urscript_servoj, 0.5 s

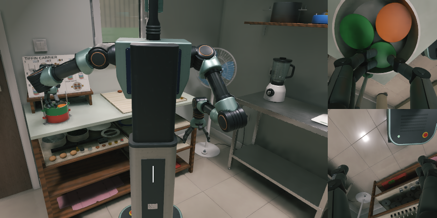R joints -50 17 139 11 -87 -77, 160 -269 794, 0 0 -100, 0 100 0, 126, tips 0 -75 146, 12 74 147, -12 74 147. L joints 5 66 76 66 -89 52, 412 625 915, 1 0 -100, -44 -90 -1, 17, tips 0 17 145, 12 -17 146, -12 -17 146. Torso joints 743. Base. Camera -985 35 1465, 92 -8 -38, -8 -100 3
servoj([-0.8756, 0.2959, 2.4206, 0.1887, -1.5254, -1.3500]) # right
rq_move(0) # right
set_thumb([0.000, -0.075, 0.146]) # right
set_index([0.012, 0.074, 0.147]) # right
set_middle([-0.012, 0.074, 0.147]) # right
servoj([0.0827, 1.1534, 1.3323, 1.1448, -1.5502, 0.8992]) # left
rq_move(220) # left
set_thumb([0.000, 0.017, 0.145]) # left
set_index([0.012, -0.017, 0.146]) # left
set_middle([-0.012, -0.017, 0.146]) # left
set_torso([0.743])
set_base([0.000, 0.000, 0.0000])

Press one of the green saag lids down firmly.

servoj([-0.8683, 0.2754, 2.4246, 0.1754, -1.5413, -1.3643]) # right
servoj([0.1030, 1.1049, 1.2950, 1.0954, -1.5478, 0.8694]) # left
rq_move(248) # left
set_thumb([0.000, 0.008, 0.142]) # left
set_index([0.012, -0.010, 0.144]) # left
set_middle([-0.012, -0.010, 0.144]) # left
set_torso([0.741])
set_base([0.000, 0.000, -0.0004])
